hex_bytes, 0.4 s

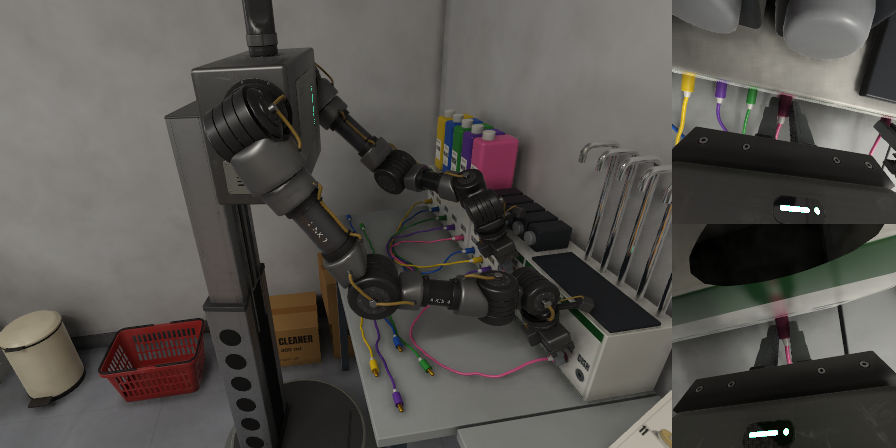R 442 692 652, 42 91 5, 13 0 -99, 16. L 412 621 884, 41 91 6, 14 0 -99, 16. Base. Camera 745, -3 46 89, 100 6 0

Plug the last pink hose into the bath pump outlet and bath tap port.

7FC8037FE800800800C2D8017FF8007EC7F47FAC25800800800
